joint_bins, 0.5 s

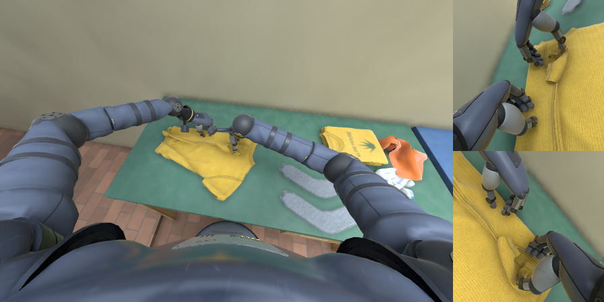R joints 51 19 -71 96 30 -83 61, 513 -8 831, -17 -2 -98, 98 13 -17, 50, tips 15 14 125, 21 79 125, 4 79 126, -12 80 122, -28 82 109. L joints 71 38 -97 78 103 -37 -39, 579 126 818, 0 -1 -100, -39 92 -1, 15, tips 15 -32 125, 21 -62 125, 4 -62 125, -12 -63 122, -27 -64 109. Torso joints 713. Base. Head 3 58. Camera 119 4 1410, 53 3 -85, 5 -100 0

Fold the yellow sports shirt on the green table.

126 132 122 144 125 121 140 133 128 128 128 128 128 128 128 128 128 128 128 128 128 128 128 128 128 128 128 128 128 128 39 127 128 127 128 128 128 128 128 128 128 128 128 128 128 128 127 128 128 128 128 128
